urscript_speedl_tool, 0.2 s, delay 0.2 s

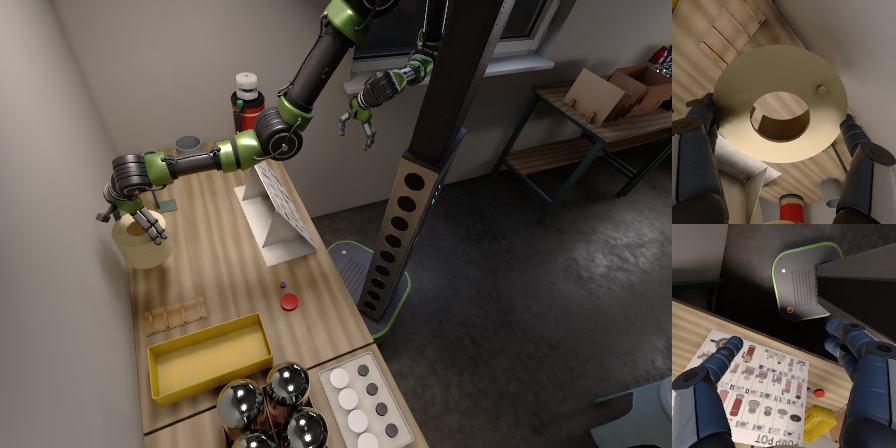R 149 744 1083, 0 100 0, 81 0 -58, 92, tips 0 -55 146, 12 54 147, -12 54 147. L -466 804 654, 0 100 0, -91 0 40, 126, tips 0 70 145, 12 -76 145, -12 -76 145. Base. Camera 1041, 8 74 67, 99 -11 0

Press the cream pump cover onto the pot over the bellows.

speedl(in_tool([0.000, 0.000, 0.000, 0.00, 0.00, 0.00]), a=5) # right
rq_move(69) # right
set_thumb([0.000, 0.000, 0.000]) # right
set_index([0.000, 0.000, 0.000]) # right
set_middle([0.000, 0.000, 0.000]) # right
speedl(in_tool([-0.106, 0.102, -0.076, 0.01, 0.03, 1.14]), a=5) # left
rq_move(24) # left
set_thumb([0.000, 0.000, 0.000]) # left
set_index([0.000, 0.000, 0.000]) # left
set_middle([0.000, 0.000, 0.000]) # left
set_base([0.000, 0.000, 0.00])
